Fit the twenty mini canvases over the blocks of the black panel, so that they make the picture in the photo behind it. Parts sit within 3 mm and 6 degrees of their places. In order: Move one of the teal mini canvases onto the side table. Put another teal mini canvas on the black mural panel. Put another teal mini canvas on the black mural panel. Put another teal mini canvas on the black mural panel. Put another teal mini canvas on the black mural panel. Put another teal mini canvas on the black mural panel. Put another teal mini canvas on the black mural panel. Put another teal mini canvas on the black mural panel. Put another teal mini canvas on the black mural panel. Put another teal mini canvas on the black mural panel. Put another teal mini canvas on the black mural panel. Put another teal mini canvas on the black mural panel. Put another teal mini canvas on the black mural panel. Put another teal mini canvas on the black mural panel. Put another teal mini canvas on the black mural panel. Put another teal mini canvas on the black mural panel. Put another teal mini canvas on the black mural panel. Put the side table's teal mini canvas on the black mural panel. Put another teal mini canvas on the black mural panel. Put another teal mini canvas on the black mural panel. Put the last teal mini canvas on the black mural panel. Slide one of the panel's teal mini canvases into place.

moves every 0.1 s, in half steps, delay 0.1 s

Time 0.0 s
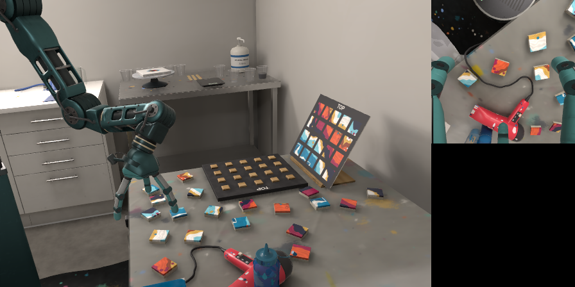C521 R450622461500600500579500562148t500416653i573542653m427542653e403566499

hold
R496500496498496502500t500506500i495497500m505497500
R489500487498490504500t500512500i490494500m510494500
R478504463491470509500t500511500i490494500m510494500
R466508432482448514500t500508500i491495500m509495500
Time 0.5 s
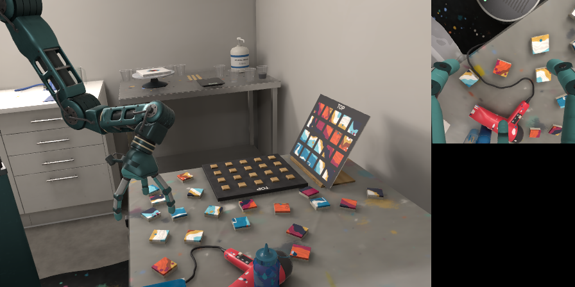C521 R448622459498600499575502566133t500425653i565537653m435537653e403566499

R467510407474428519500t500506500i491495500m509495500
R480510395468418518500t500505500i491495500m509495500
R504510398462412514500t500506500i491495500m509495500
R527512408459412507500t500507500i491495500m509495500
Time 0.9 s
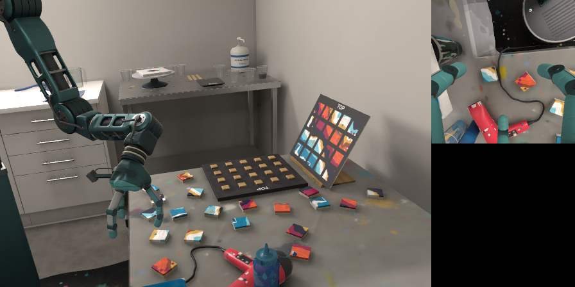C521 R443624440492597477532524592111t500433653i554531653m446531653e396569500

R544512431460416501500t500508500i490494500m510494500
R552510454464424498500t500508500i491495500m509495500
R547508475472442495500t500508500i496498500m504498500
R531506490483464494500t500508500i497498500m503498500
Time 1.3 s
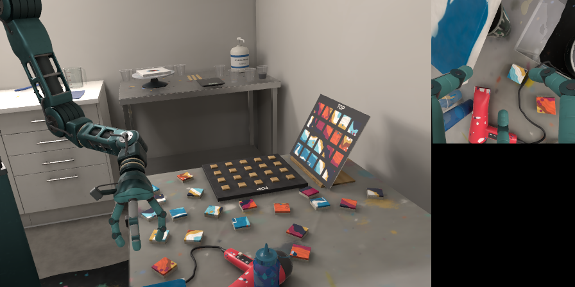C521 R452625426510588453480548585087t500443653i543525653m457525653e388572502

R518502498493482495500t500508500
Rt500502500i492495499m508495499
Rt500511498i481489495m519489495
Rt500504499i497498499m503498499
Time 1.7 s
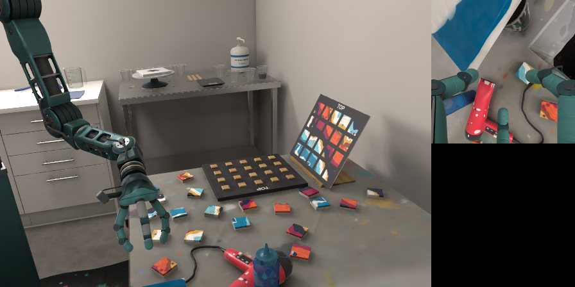C521 R456626425518585450471553580074t500451653i537522652m463522652e386572503

Rt500499500i507504501m493504501
Rt500496501
R500508500e500506500
R500520500e500520500
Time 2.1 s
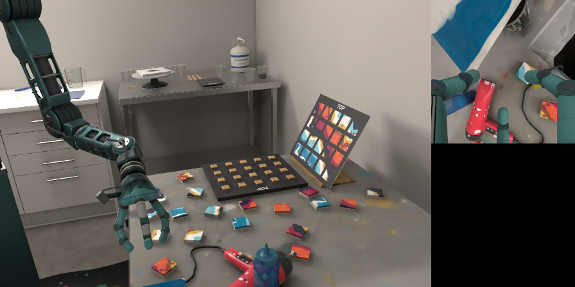C521 R456626425518585450471553580075t500453653i539523652m461523652e386573503

R500534500e500536500
R500546500e500544500
R500556500e502544500
R500554500e502544498
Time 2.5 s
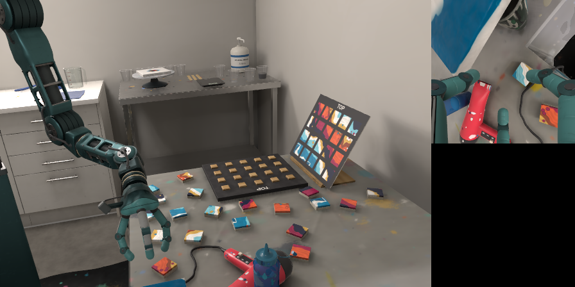C521 R456634425518585450471553580077t500453653i540523652m460523652e386579503

R500548500e500544500
R500542500e500544502
R500544500e500544500
R500544500e500544500
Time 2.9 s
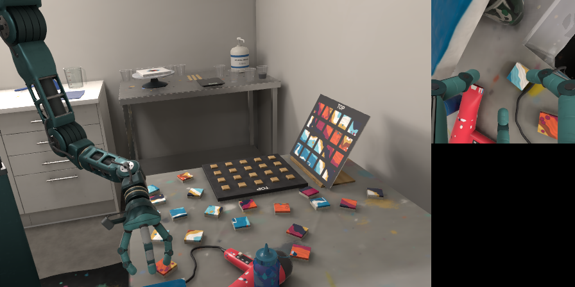C521 R456644425518585450471553580077t500453653i540523652m460523652e387588503

R500542500e500544500
R500540500e500544502
R500540502e498544502
R500534502e498544502
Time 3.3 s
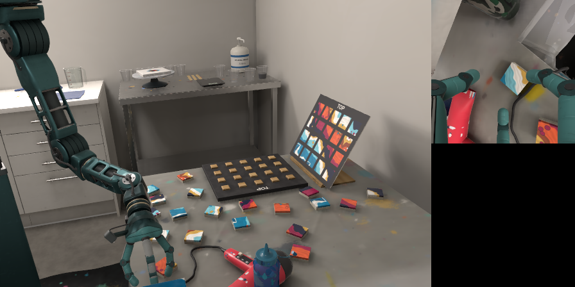C521 R456653425518585450471553580077t500453653i540523652m460523652e387597503

R500522500e498534502
hold
hold
hold
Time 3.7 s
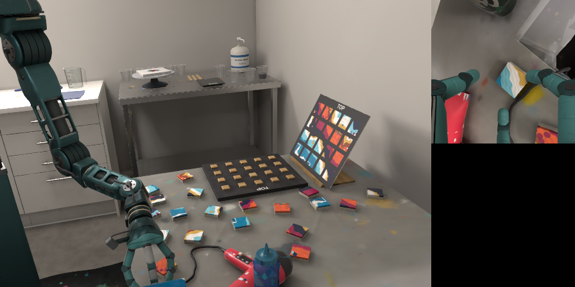C521 R456657425518585450471553580077t500453653i540523652m460523652e386604503

hold
R500500500
R500508496
R503524488
R504536480
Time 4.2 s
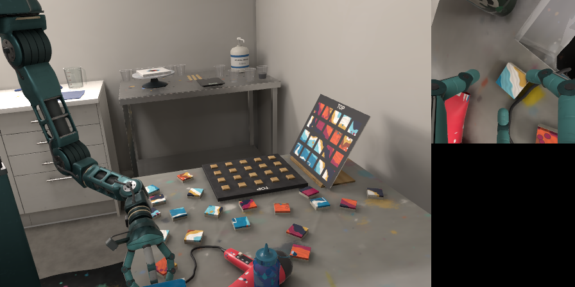C521 R456658424518585450471553580077t500453653i540523652m460523652e386603503

R507538477
R506532481
R506524487
R503514492
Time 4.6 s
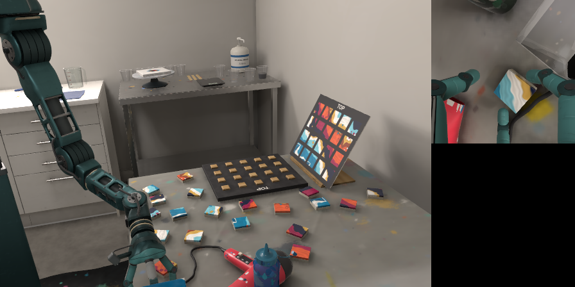C521 R457665420518585451471553580077t500453653i540523652m460523652e391601499

hold
hold
R500500500
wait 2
R500502500t500505500i496498500m504498500
R500504500t500511500i491495500m509495500
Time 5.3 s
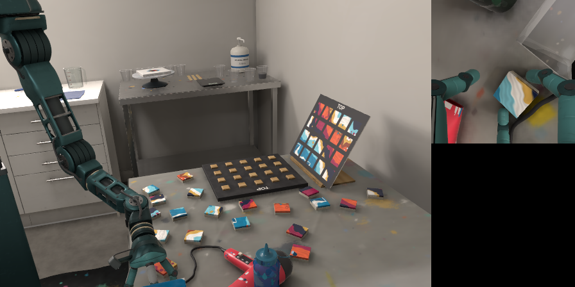C521 R457666419518585450471553580077t500453653i540523652m460523652e392600497

Rt500512500i490494500m510494500
R500502500t500504499i495497499m505497499
R500502498t500502500i499500500m501500500
Rt500503499i497498499m503498499
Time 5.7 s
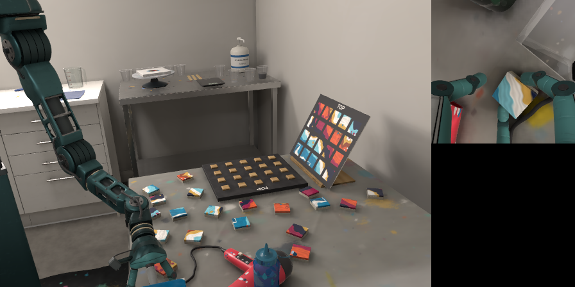C521 R457667419518585450471553580058t500464653i533519653m467519653e393600497

Rt500507498i492496498m508496498
Rt500509498i488493497m512493497
Ri488493497m512493497
Rt500504499
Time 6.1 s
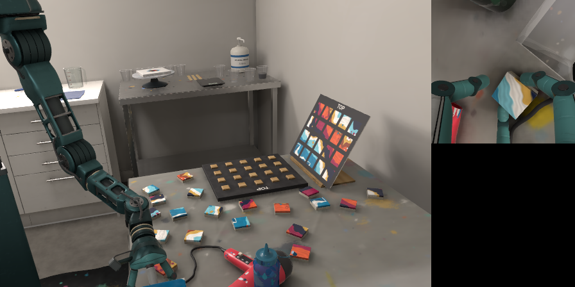C521 R457667419518585451471553580053t500470651i532518652m468518652e393600497

R500498500t500494502i498499500m502499500
R500488502t500493502i497498500m503498500
R500474502
R500458502i495497500m505497500
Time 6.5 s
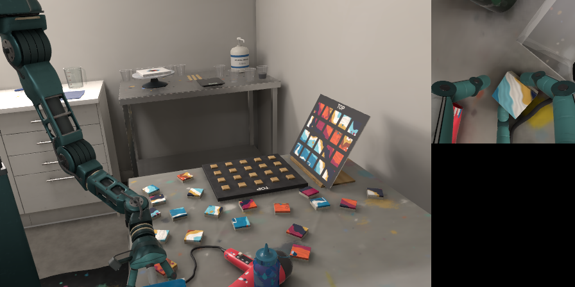C521 R457666419518585450471553580055t500468652i533519653m467519653e393600497

R501450506
R509454527500494500500i494497499m506497499
R518464552500488500500i494496499m506496499
R530480584500480500500i493496498m507496498
